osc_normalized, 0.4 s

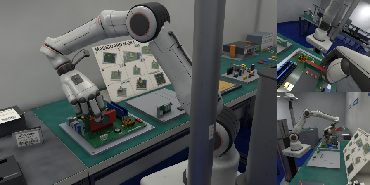R 454 220 74, 3 -19 -98, -99 -17 1, 9, tips 22 52 176, 33 82 178, 8 82 177, -14 61 79, -31 60 72. Base. Camera -427 494 534, 82 -43 -38, -48 -88 -4

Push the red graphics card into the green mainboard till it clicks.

[0.002, -0.004, 0.004, 0.000, 0.000, 0.000, 1.00, -0.005, -0.028, 0.021, 0.005, 0.012, 0.005, 0.002, 0.012, 0.007, 0.000, 0.000, 0.000, 0.000, 0.000, 0.000, 0.000, 0.000, 0.000]
